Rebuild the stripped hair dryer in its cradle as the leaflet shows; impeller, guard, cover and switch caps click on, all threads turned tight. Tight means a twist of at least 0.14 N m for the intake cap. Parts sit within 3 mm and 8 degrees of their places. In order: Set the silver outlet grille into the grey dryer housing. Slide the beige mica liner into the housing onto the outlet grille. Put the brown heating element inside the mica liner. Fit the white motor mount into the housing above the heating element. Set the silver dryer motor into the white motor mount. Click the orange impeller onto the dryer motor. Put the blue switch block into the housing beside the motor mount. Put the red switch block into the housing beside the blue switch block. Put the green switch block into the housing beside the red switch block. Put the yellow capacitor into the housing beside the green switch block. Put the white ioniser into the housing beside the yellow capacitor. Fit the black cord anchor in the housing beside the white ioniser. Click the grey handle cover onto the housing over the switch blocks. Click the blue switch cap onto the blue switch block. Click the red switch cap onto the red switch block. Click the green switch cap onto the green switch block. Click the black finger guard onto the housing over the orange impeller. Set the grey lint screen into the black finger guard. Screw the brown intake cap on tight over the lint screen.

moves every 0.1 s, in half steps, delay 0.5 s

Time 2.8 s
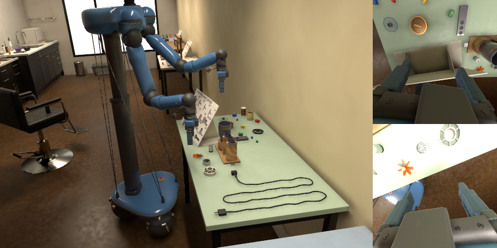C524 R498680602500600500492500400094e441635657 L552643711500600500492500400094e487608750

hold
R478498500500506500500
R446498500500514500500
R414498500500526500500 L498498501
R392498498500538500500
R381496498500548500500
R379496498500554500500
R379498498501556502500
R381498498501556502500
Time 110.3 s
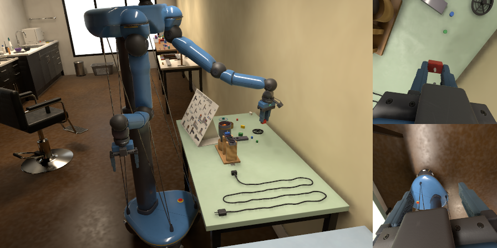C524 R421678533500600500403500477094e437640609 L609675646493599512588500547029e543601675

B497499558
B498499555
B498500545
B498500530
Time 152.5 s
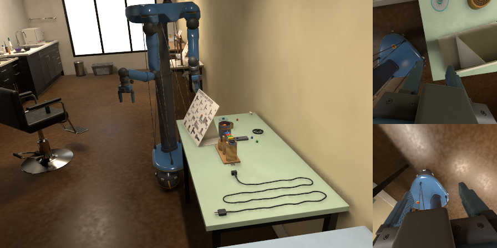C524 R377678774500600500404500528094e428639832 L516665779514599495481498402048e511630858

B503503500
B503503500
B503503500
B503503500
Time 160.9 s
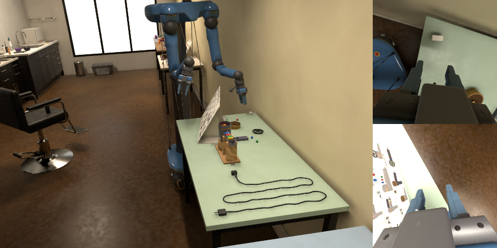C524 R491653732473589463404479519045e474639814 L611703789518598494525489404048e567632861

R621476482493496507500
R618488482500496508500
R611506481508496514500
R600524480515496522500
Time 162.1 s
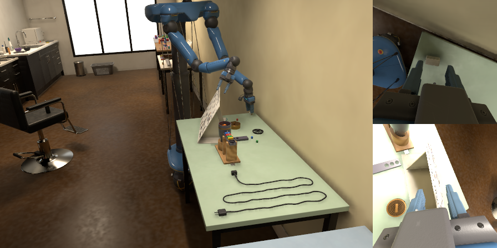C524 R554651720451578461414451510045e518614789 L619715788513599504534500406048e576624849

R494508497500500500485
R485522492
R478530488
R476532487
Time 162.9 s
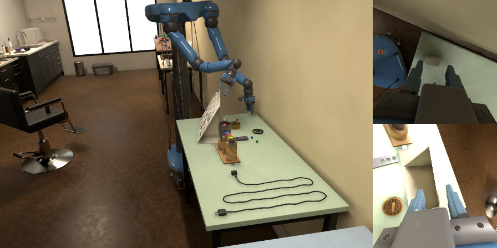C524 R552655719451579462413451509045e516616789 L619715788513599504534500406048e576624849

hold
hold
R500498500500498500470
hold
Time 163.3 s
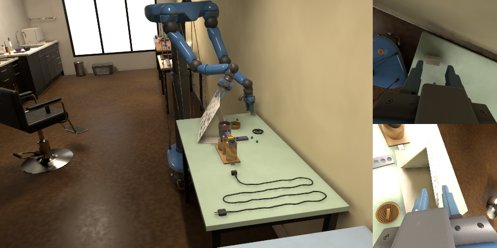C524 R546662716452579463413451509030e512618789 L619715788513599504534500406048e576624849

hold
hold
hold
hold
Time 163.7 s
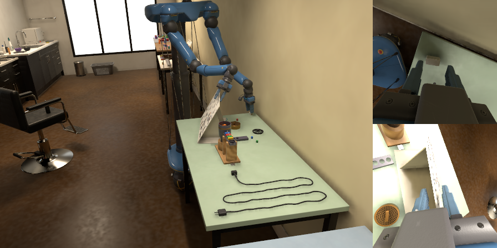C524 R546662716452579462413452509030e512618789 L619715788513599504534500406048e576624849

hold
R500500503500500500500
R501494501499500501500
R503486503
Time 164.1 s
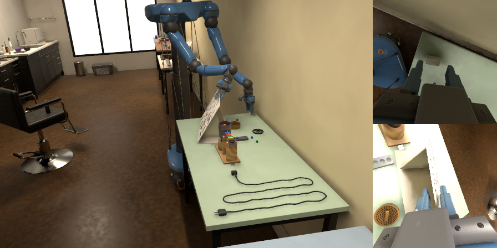C524 R546662716452579462413452508009e512618789 L619715788513599504534500406048e576624849

R504478504497500503500
R504476504497500506500
R503478503497500506500
hold
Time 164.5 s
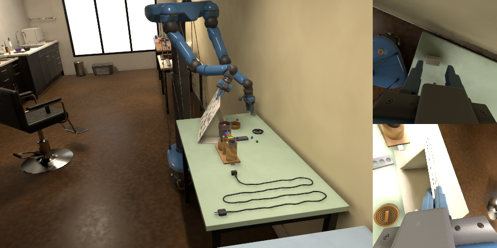C524 R546662716452579462413451508007e512618789 L619715788513599504534500406048e576624849

hold
hold
hold
hold
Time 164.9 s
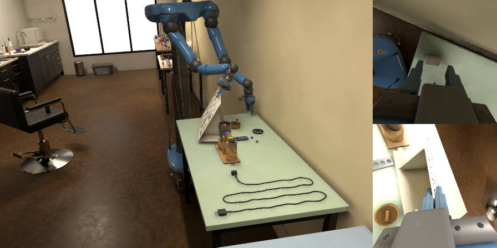C524 R547658717450577460414449509007e513618789 L619715788513599504534500406048e576624849

R500496503
R498496504
hold
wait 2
R489498500501494501500
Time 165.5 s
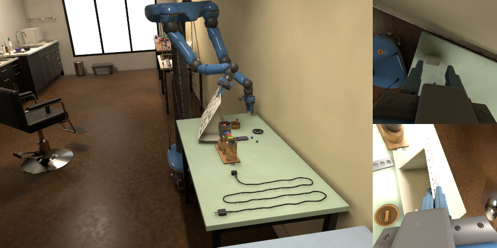C524 R547658717450577460414449509007e513618789 L619715788513599504534500406048e576624849

R477498499501488501500
R470498501499486501500
R470496501499486501500
R469496502500486503500
R470498501501484501500
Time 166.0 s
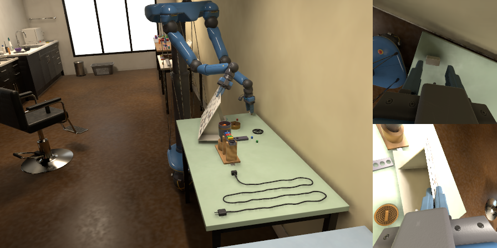C524 R547658717450577460414449509007e513618789 L619715788513599504534500406048e576624849

R472498499500484500500
R470498501499486501500
R470498501500484503500
R470498501501484501500
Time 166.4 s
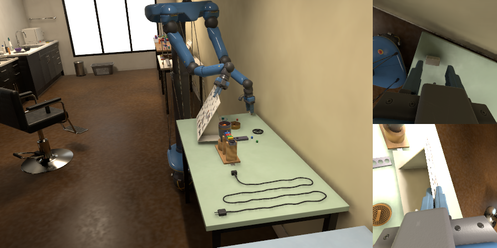C524 R540657716455577454414449499007e505625794 L619715788513599504534500406048e576624849

R470498501500486500500
R472498502499486501500
R476500501500488503500
R482502501500492503500
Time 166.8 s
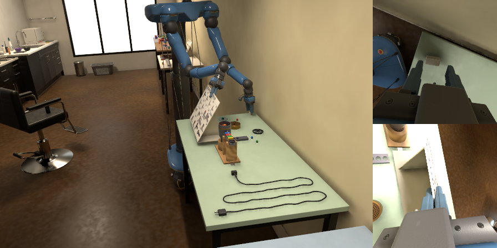C524 R534658716461577449415449488007e497630799 L619715788513599504534500406048e576624849

R490508501499496501500
R499514501
R500516503
R501516501501500501500
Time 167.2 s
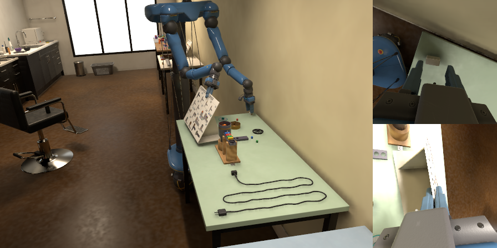C524 R528658716467577445416449479007e492633802 L619715788513599504534500406048e576624849

R500516500
R499512501
R499508501
R500502503
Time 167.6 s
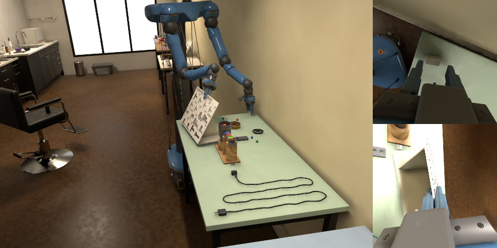C524 R526660716469577444417449476007e489634804 L619715788513599504534500406048e576624849

hold
hold
R500502500500500500533
hold
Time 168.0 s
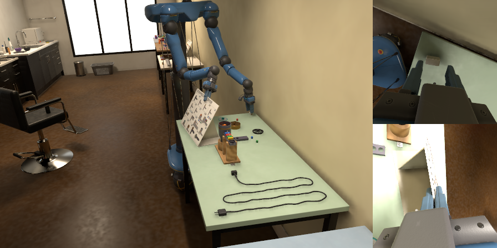C524 R526664716469577444417449476007e488634804 L619715788513599504534500406048e576624849

hold
hold
hold
hold
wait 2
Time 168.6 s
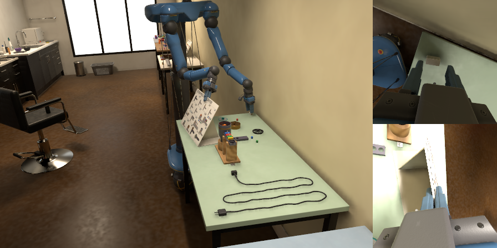C524 R526664716469577444417449476007e488634805 L619715788513599504534500406048e576624849

R500496503
R508478514
R515460527
R519452534
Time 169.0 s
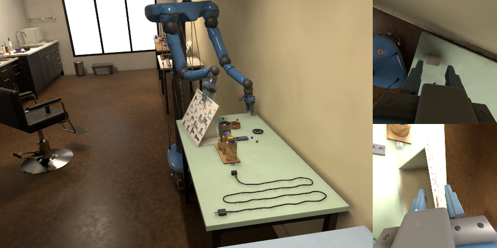C524 R526664716469577444417449476040e488634805 L619715788513599504534500406048e576624849

R517450536500500500500
R506446527495502494500
R488444519490504487500
R451446516488508484500
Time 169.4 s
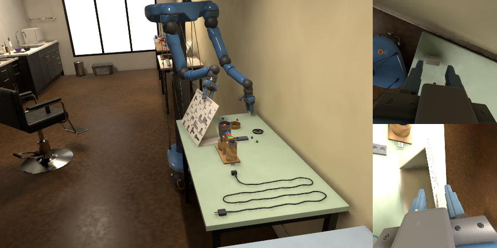C524 R528660719469577444417449476040e489634805 L619715788513599504534500406048e576624849

R416454516491510484500
R392478517499512487500
R381504516507516490500
R381522516514516492500
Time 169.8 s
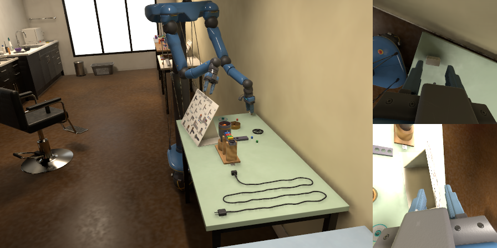C524 R529648726473576441415453479040e489635807 L619715788513599504534500406048e576624849

R383532519519518493500
R386538522520520492500
R386540525521520491500
R387542526523520489500
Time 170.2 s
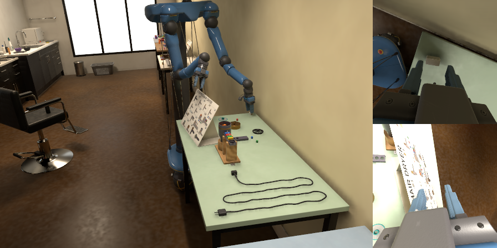C524 R507643729475578442409462487040e477638814 L619715788513599504534500406048e576624849

R389544531522520488500
R392546534520520486500
R394546537522520485500
R396546541522520485500
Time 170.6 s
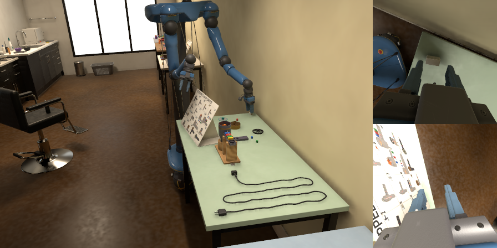C524 R481651734474587459405470495040e468639822 L619715788513599504534500406048e576624849

R395544544519520485500
R398544549517520484500
R401544555517520484500
R403540561515518486500
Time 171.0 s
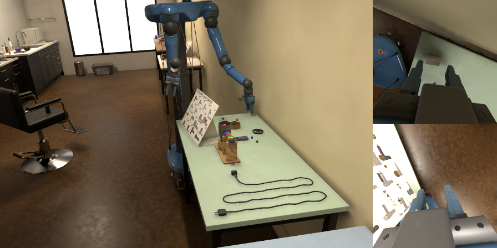C524 R457661741480595477402481506040e467639827 L619715788513599504534500406048e576624849

R408538565512514486500
R419534566509512489500
R433526560507510493500
R464514537
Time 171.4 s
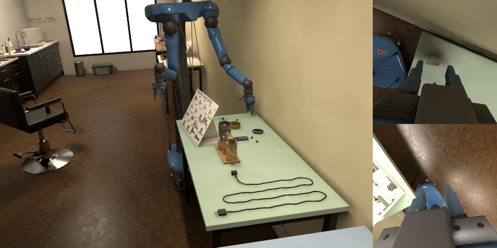C524 R435671752491599493402493519040e467639827 L619715788513599504534500406048e576624849

R488504511
hold
hold
R500500500500500500500
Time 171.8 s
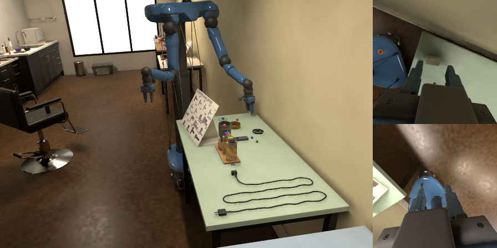C524 R418677765500600499404500527040e467639826 L619715788513599504534500406048e576624849

hold
R499500501 L501502504
L504506510
L505512511
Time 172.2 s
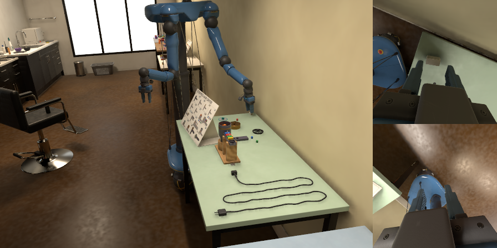C524 R416678768500600500404500528040e467639826 L619715788513599504534500406048e576624849

L503516506
L500514503
L500506500
L499500499500502500500
hold
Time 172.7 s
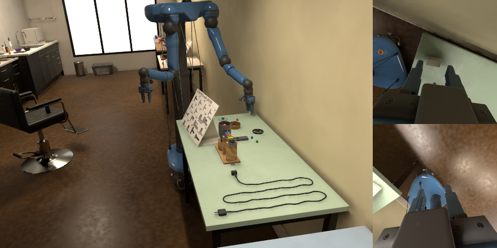C524 R415678768500600500404500528040e467639826 L619716789513599504534500406048e576624850

L499500501500500500460
L500500500500500500460
L500500500500500500460
L500500500500500500460
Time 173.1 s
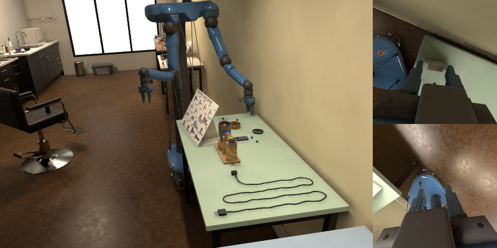C524 R415678768500600500404500528040e467639826 L620718790513599504534500406048e577624849

L500500500500500500470
hold
R500500500 L500484500
L501456501
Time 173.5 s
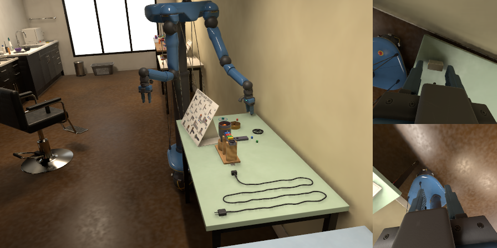C524 R415678768500600500404500528040e467639826 L620718790513599504533500406038e577624849

L501454501
L499476501
hold
L500500500
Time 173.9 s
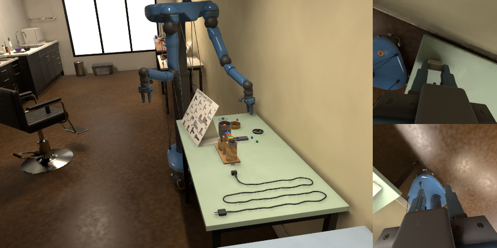C524 R415678768500600500404500528040e467639826 L620718790513599504533500406029e576624849

hold
L499482501499498499500
L494452505494494500500
L485428514490490501500
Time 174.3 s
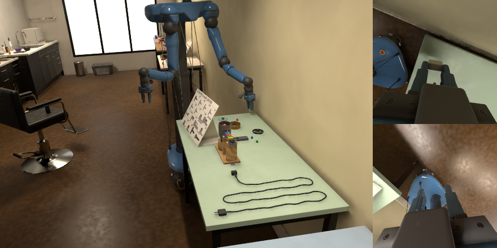C524 R415678768500600500404500528040e467639826 L620711790513599504533500406029e574627852

L477414522486486500500
L468406527482482498500
L462404533479478498500
L461402534476476498500
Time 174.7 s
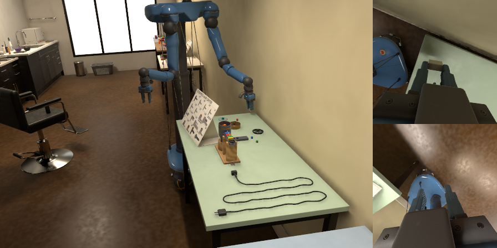C524 R416679768500600500404500528040e467639826 L619708790513599503534499406029e573629856

L462402536475474496500
L462402536475474494500
L464398534476476492500
L466398534478476494500
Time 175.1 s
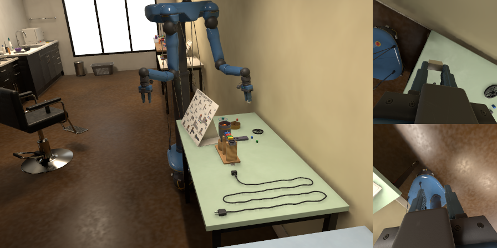C524 R415678768500600500404500528040e467639826 L614688795514599492545486412029e564636870

L466398534479478492500
L469402532483480491500
L472414526489486494500
L480438519492492497500
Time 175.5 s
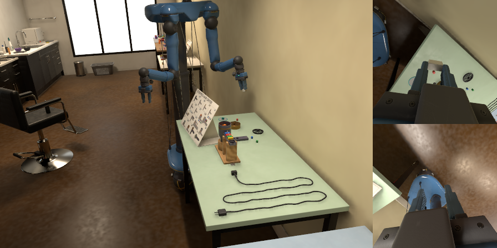C524 R415678768500600500404500528040e467639826 L605666802521595477559468426029e556639883

L493470510
L499494501500498500500
L501500499
hold
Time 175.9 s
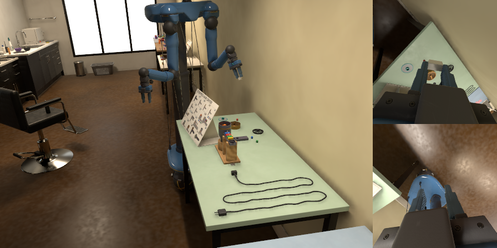C524 R415678768500600500404500528040e467639826 L599646809531589467567455440029e553639888

B499499500
B496497501
B493493503
B489489505
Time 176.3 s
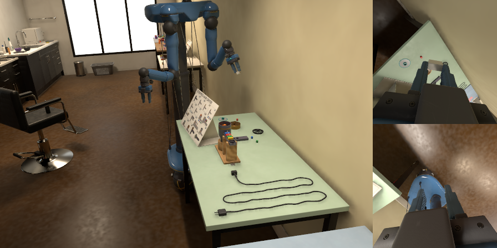C524 R415678768500600500404500528040e467639826 L596638812533588466568452445029e553639887

B486485506
B482482507
B479478509
B476475510
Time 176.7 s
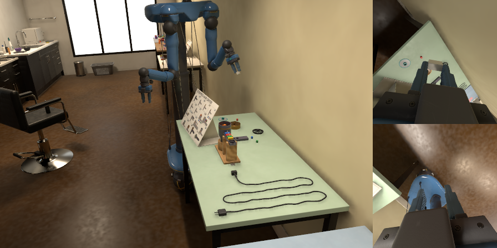C524 R415678768500600500404500528040e466639826 L596638812533588466569453445029e553639887

B474472511
B471470512
B469468513
B468467513
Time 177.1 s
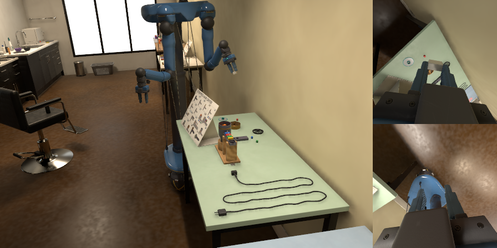C524 R407678767500600500403500526040e455639826 L587638815534588467570453446029e540639890

B467466514
B467465514
B467465514
B467466514
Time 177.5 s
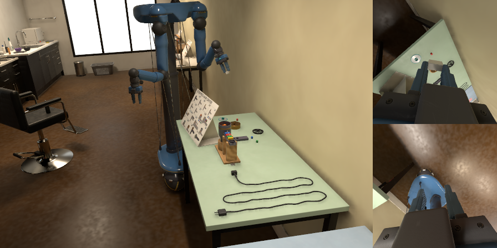C524 R393678766500600500403500522040e438639826 L572638820535588468572453449029e521639893

B468467513
B470468512
B471470512
B473473511
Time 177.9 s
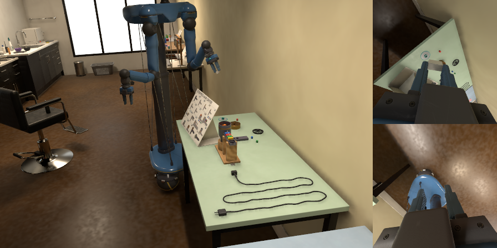C524 R376678763500600500402500518040e419639825 L552638825537588469574452452029e499639896

B476475510
B480478509
B483482508
B486486506
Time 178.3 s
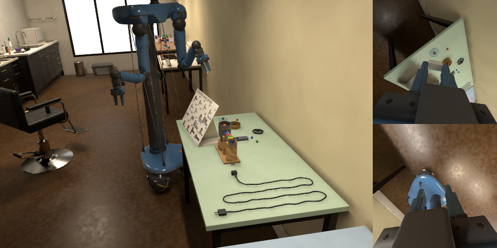C524 R361678760500600500401500514040e402639824 L534638829538588471576452455029e479639897

B489489504
B493493503
hold
B501496500
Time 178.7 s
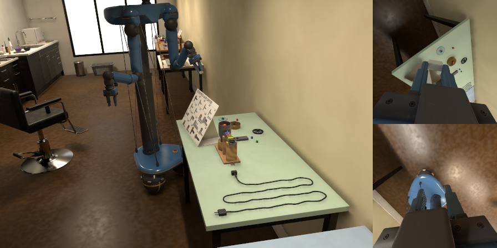C524 R349679757500600500401500511040e390639823 L520638831539588472577452457029e464639898

B503490499
B505482500
B507474500
B508466500
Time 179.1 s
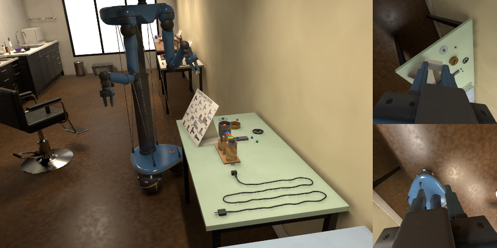C524 R345679756500600500400500510040e385639822 L515638832539588472577452458029e459639898

B510460500
B512454500
B513449500
B514446500
